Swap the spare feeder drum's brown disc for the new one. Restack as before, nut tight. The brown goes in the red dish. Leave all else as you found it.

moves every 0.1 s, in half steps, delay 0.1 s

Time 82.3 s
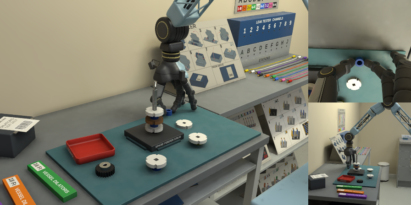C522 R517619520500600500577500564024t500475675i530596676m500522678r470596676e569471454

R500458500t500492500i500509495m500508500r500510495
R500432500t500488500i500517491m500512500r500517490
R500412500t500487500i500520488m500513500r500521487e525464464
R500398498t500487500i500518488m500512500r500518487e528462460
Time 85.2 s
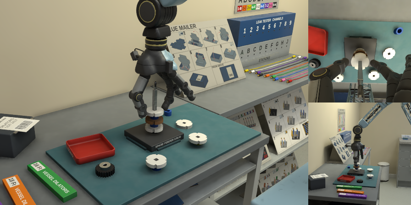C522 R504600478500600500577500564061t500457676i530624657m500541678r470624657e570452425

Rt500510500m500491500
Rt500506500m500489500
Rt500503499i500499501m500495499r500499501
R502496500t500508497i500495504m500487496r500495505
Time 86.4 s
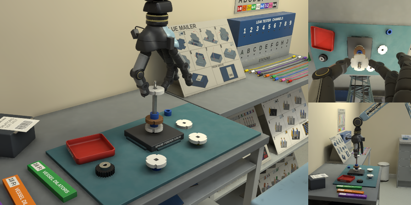C522 R504582478500600500577500564048t500463676i530607669m500534678r470607670e576447417

R505438512i500492504r500492505
R509442531i500492504e518496496
R519476560i500493503r500497501e510508527
R524514585
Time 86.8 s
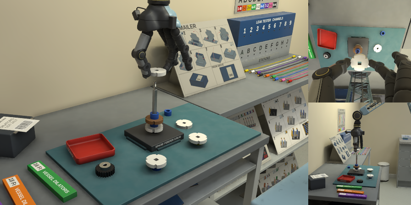C522 R505570482500600500577500564048t500463676i530598674m500534678r470599675e579445413

R526546593
R524556589i500499501r500497501
R524560585
R523564582
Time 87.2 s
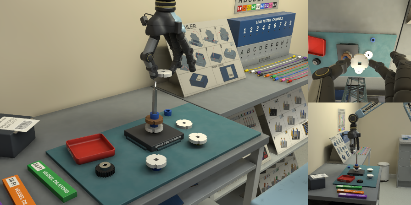C522 R511579501500600499577500564048t500463676i530595676m500534678r470596676e578450425

R521564576
R520560566
R516554550
R511548537
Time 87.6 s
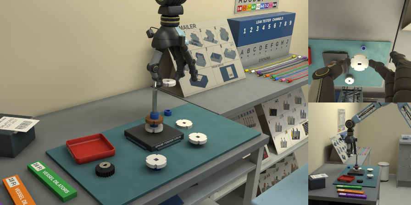C522 R515592516500600499577500564048t500463676i530595676m500534678r470595676e575458439

R506536523
R503526510
R502512502
hold
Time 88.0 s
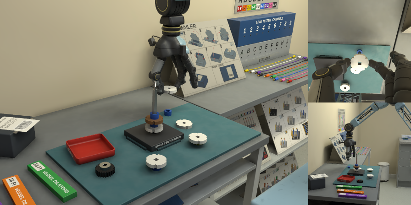C522 R516599520500600500577500564048t500463676i530594676m500534678r470595676e573463445

R500500500
hold
R500504500
R500518500e505508511
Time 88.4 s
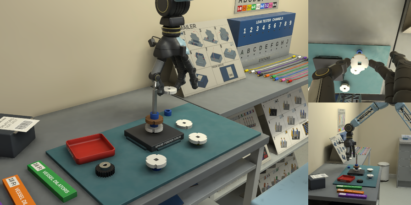C522 R516599520500600500577500564048t500463676i530594676m500534678r470595676e573463445

R500536500
R500552502
R498558500
R498554498
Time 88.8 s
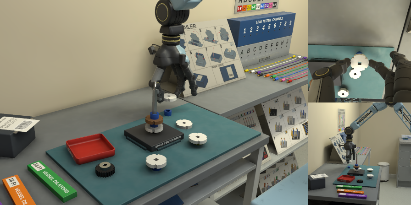C522 R516609520500600500577500564048t500463676i530594676m500534678r470595676e572467450

R500544500
R502532500
R502522500
R500510500
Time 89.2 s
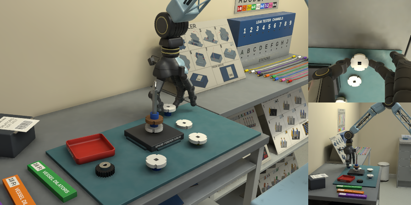C522 R517617520500600500577500564048t500463676i530594676m500534678r470595676e570470453

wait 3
Rt500508498m500488497
R500498500t500501500m500499500
Rt500499500m500501500
R500498500
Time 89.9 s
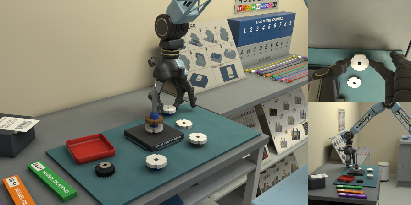C522 R516617520500600500577500564051t500462676i530594676m500536678r470595676e570470453

R500496500t500499500
R500492500t500499500m500500499
R500478498t500496500m500503500
R500460498t500495500m500504500
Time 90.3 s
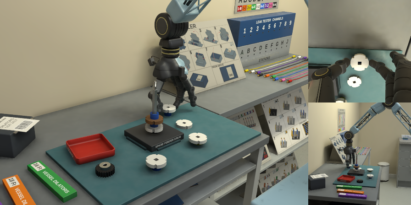C522 R516615520500600500577500564054t500461676i530594676m500537678r470595676e570470452

R500432496t500496500i500502499r500502499
R499412494t500498500i500515492r500515492
R495400486i500520489r500520489e526458456
R492400473i500522486r500520488
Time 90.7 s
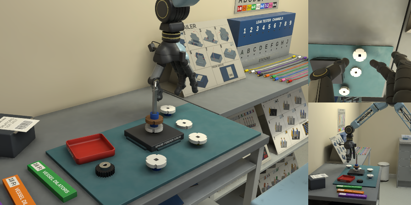C522 R516598518500600500577500564060t500457676i530607670m500540678r470607670e574462444

R490406459i500516489r500515489
R483416444i500510492r500510492
R479430428i500506495r500507494
R477444418
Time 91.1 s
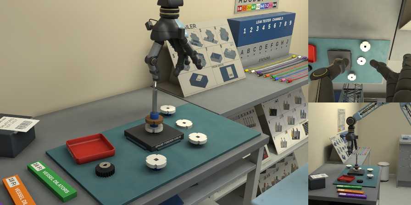C522 R513580507500600501577500564060t500457676i530622659m500540678r470623658e577453430

R472458407i500502498
R471472403
R471486401
R473500405
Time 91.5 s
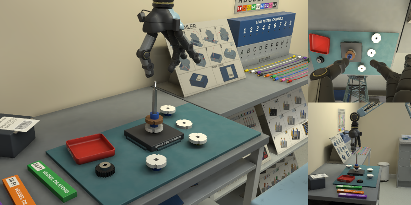C522 R508574490500600501577500564060t500457676i530624657m500540678r470624657e578448420

R480538432
R489574465e484512523
R497594490
R498590498
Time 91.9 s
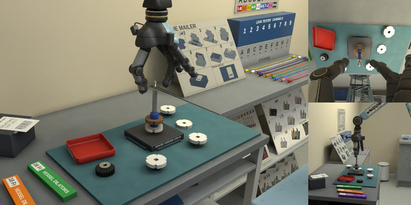C522 R504584478500600500577500564060t500457676i530624657m500540678r470624657e577447416

R498574498
R500560500
R502542502
R502528500
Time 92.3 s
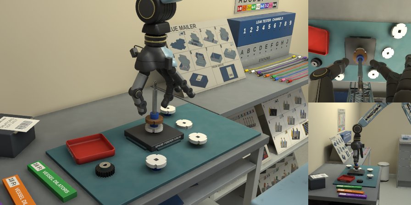C522 R504599478500600500577500564060t500457676i530624657m500540678r470624657e570452425

R500514500
R500504500
hold
hold
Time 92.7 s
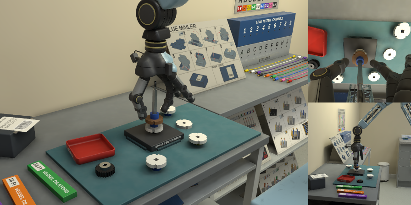C522 R504601478500600500577500564060t500457676i530624657m500540678r470624657e570453426

R500502500t500502500m500499500
R502504502t500505500m500495500
Rt500508500m500492500
R502502502t500511500m500489500
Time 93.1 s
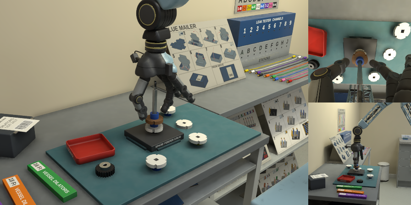C522 R504602478500600500577500564053t500461676i530624657m500537678r470624657e570453426

Rt500512500m500488500
Rt500512500m500489500
R500504500t500502500m500498500
R500508498t500505499i500497503m500492498r500498502
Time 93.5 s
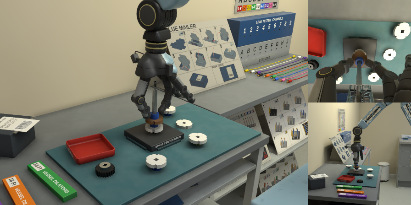C522 R504602478500600500577500564029t500473676i530624657m500525678r470624657e569453426

Rt500502500i500501500m500498500r500500499
Rt500501500m500499500
Rt500505499i500499501m500495499r500499500
Rt500510497i500494505m500487496r500498502
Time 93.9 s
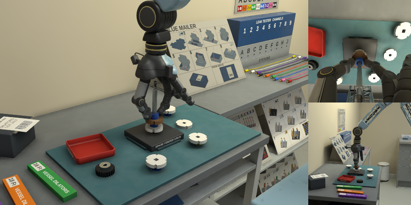C522 R504603478500600500577500564025t500474676i530624658m500522677r470620661e569453426

Rt500512496i500491508m500484494r500495504
R502500500t500510497i500491507r500494505
R502502500t500510497i500492506m500485495r500493505
Ri500492506r500493505
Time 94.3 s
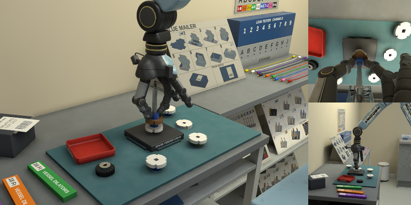C522 R504603478500600500577500564021t500476675i530614666m500520677r470613667e569453426

R500496500i500492505
R500480500i500493504r500495503
R500460500
R500444500i500495503r500497502
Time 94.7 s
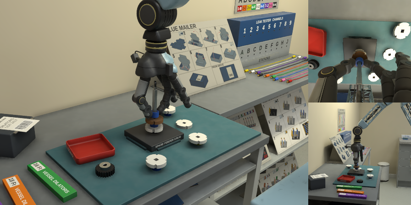C522 R504599478500600500577500564020t500477675i530605671m500520677r470606671e571452424

R500438500i500494503r500496502
R500436500
R502436500e526484474
R502436500i500496502m500484494r500497501e526484476
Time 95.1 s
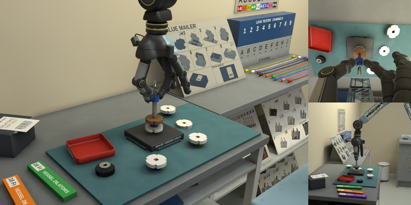C522 R504588478500600500577500564020t500477675i530599674m500520677r470602673e574449419

R502436500i500496502r500496502
R500434498
R503442494r500496502
R522476476500510500500
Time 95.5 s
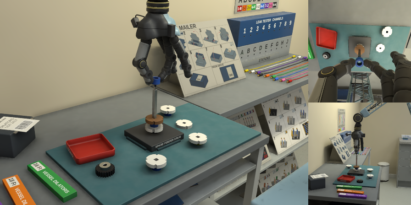C522 R504573478500600500577500564020t500476675i530596676m500520677r470598675e580445412

R544518454500518500500
R551554442500522500500
R551572442500524500500
R551582446498524500500i500499500r500498500
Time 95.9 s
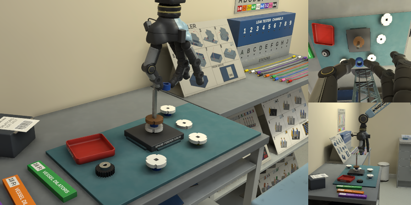C522 R513579468500600501584500554020t500476675i530596676m500520677r470597676e583442406

R549582446498524500500
R545584450500524500500
R542588454500524498500
R538590461500524498500
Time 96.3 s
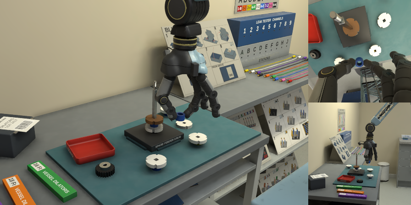C522 R524599456500600500593500536020t500476675i530594676m500520677r470594676e581443406

R527588468500524500500
R518576482500524500500
R509562489500522500500e468520537
R505544494500514500500
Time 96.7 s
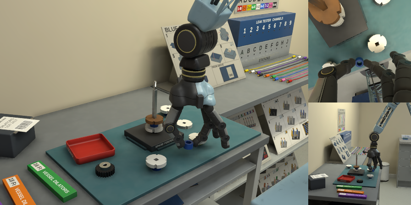C522 R528616452500600500598500519020t500476675i530594676m500520677r470594676e573447414

R500528498
R500514500
hold
hold
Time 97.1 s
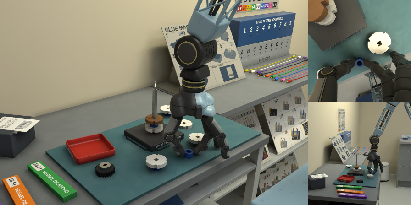C522 R528619451500600500599500517020t500477675i530594676m500520677r470594676e571449417

Rt500505499m500492498
R500500500t500501500m500499500
Rt500499500m500501500
R500500500
R500498500t500499500m500501500
R500494500t500498500i500502499m500501500r500502499
R500478500t500494500i500504498m500505500r500504498
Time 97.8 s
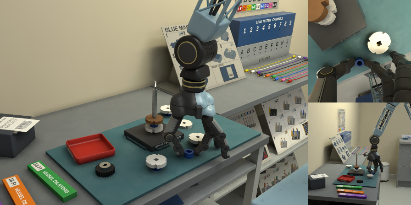C522 R528619451500600500599500517024t500475675i530595676m500523678r470594676e572448416

R498460504500498500500t500490500i500515492m500510500r500516491
R484442521494488499500t500488500i500517491m500512500r500520489
R466432539488478497500t500487500i500516490m500512500r500517490
R453430556484472495500t500489500i500515489m500510500r500515490
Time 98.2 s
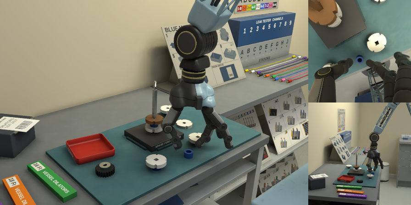C522 R526610454500600498597500523044t500465675i530610669m500533678r470611667e577446413

R444432561484470495500i500512490r500510492
R440436565484470495500i500509493m500504500r500507494e489522549
R440442567484472495500i500505496
R437450571485472493500r500505496
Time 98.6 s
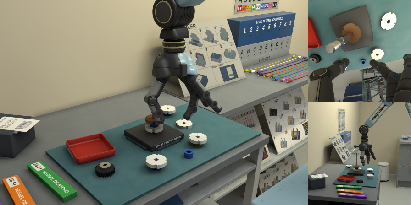C522 R516597465505599489592500540060t500457675i530622659m500540678r470621660e576448419

R435464568485472493500
R451512548485470491500r500504496
R476556526487472491500r500501499
R493572509492482495500
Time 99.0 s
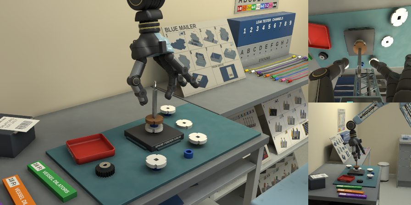C522 R504593478516597479580500560062t500456675i530624657m500541678r470625657e565460436

R498562502e481528534
R500544498e490518521
R500528500e495512514
R500514500
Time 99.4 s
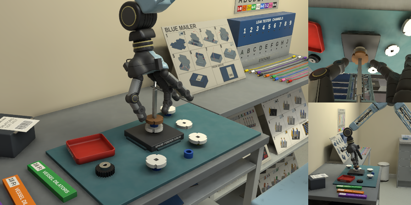C522 R503605478518596478576500564062t500456675i530624657m500541678r470625657e562464441

hold
hold
hold
R504502502t500501500m500499500
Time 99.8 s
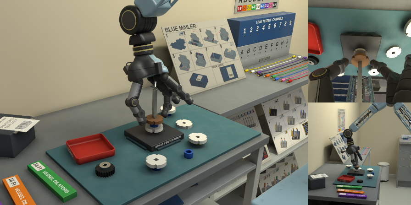C522 R503606478518596478577500564062t500456675i530624657m500541678r470625657e562464441

R504506502t500505500m500495500
Rt500508500m500492500
R502502500t500511500m500489500
Rt500502500m500497500r500499501
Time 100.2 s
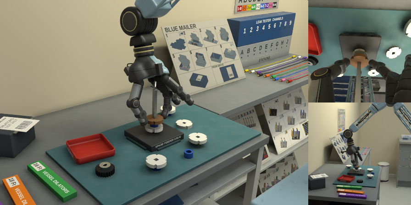C522 R504607479518596478577500564052t500461676i530624657m500536678r470625657e562465442

R502496500t500505499i500496503m500492498r500496503
R500480500t500511497i500493506m500483495r500493506
R500460500t500515496i500493506m500478493r500493506
R500442500i500492506m500479494r500492506
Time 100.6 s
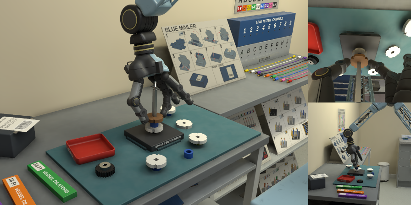C522 R504604479518596478577500564049t500462676i530620661m500534677r470620661e563464441

R502436500t500517496i500492506m500477494r500492506
R502434500i500492506r500492506
R502434500i500492505r500492505
R500432500i500492505r500492505
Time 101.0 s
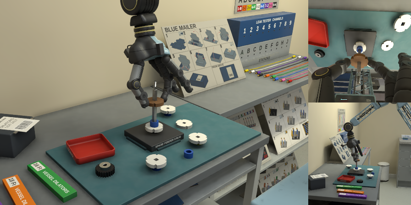C522 R504589479517596479577500564048t500462675i530610669m500533678r470610669e567458434

R502432500i500492505r500492505
R500432500i500492504r500492504e518484482
R494434497500504498500e516486483
R467442483504522502500
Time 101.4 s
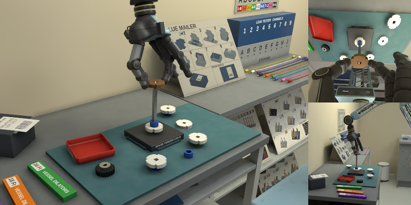C522 R504575479517596479577500563048t500463675i530599674m500534678r470600674e571454429

R435454466509542507500t500516496i500495502r500495502
R412472454513552507500
R404490451514554505500
R400506449514554505500
